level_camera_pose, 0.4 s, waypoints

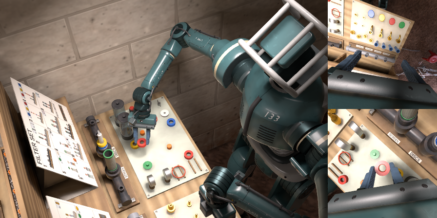R -165 1426 974, -8 91 -41, -98 0 18, 39. L 90 1117 491, 0 100 0, 48 0 -88, 110. Base. Camera 1530, -4 78 62, 100 5 0
R459857494492591459402500518039 L523779373500600500548500412110 B500500500

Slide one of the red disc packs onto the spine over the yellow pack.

R429828493495591458401500511036
